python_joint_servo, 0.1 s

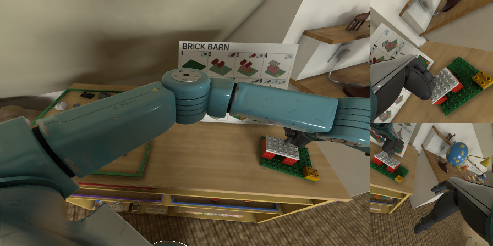R joints 19 82 27 138 78 -88 44, 455 -355 199, 0 0 -100, 100 0 0, 96, tips 15 -12 123, 21 106 124, 4 106 125. L joints 103 -9 -86 72 45 -93 89, 609 -101 85, 0 0 -100, -98 -19 0, 0, tips 22 -45 82, 17 -49 125, 6 -43 76. Torso joints 111. Base. Head 32 49. Camera 230 41 456, 56 35 -76, 53 -85 0
right.servo_j([0.337, 1.426, 0.466, 2.403, 1.355, -1.531, 0.760])
right.gripper.move(0.096)
right.move_thumb(0.015, -0.012, 0.123)
right.move_index(0.021, 0.106, 0.124)
right.move_middle(0.004, 0.106, 0.125)
left.servo_j([1.790, -0.161, -1.506, 1.249, 0.789, -1.617, 1.561])
left.gripper.move(0.000)
left.move_thumb(0.022, -0.045, 0.082)
left.move_index(0.017, -0.049, 0.125)
left.move_middle(0.006, -0.043, 0.076)
torso.move(0.111)
base.move(0.000, 0.000, 0.000)
head.move(0.559, 0.856)

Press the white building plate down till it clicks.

left.servo_j([1.778, -0.097, -1.506, 1.340, 0.782, -1.636, 1.581])
left.move_thumb(0.022, -0.044, 0.081)
left.move_index(0.018, -0.048, 0.125)
left.move_middle(0.006, -0.044, 0.075)
